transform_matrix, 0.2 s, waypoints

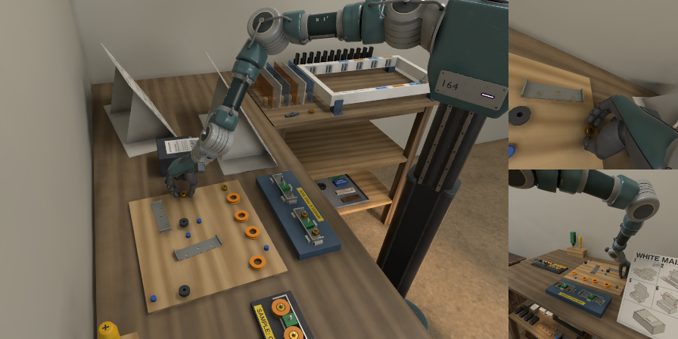R 442 -559 25, 0 0 -100, 50 -87 0, 26, tips 15 26 124, 24 67 125, 6 67 125, -10 41 66, -21 40 59. Base. Camera 968 119 754, -63 -49 -60, -64 77 4
matrix: 0.865 0.501 -0.003 0.442 0.501 -0.865 0.003 -0.559 -0.001 -0.005 -1.000 0.025; gripper: 0.026; thumb: 0.015 0.026 0.124; index: 0.024 0.067 0.125; middle: 0.006 0.067 0.125; ring: -0.010 0.041 0.066; little: -0.021 0.040 0.059
base: 0.000 0.000 0.000

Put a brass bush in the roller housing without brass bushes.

matrix: 0.857 0.515 -0.002 0.441 0.515 -0.857 0.004 -0.560 0.000 -0.005 -1.000 0.025; gripper: 0.016; thumb: 0.015 0.032 0.124; index: 0.024 0.061 0.125; middle: 0.006 0.063 0.125; ring: -0.010 0.041 0.065
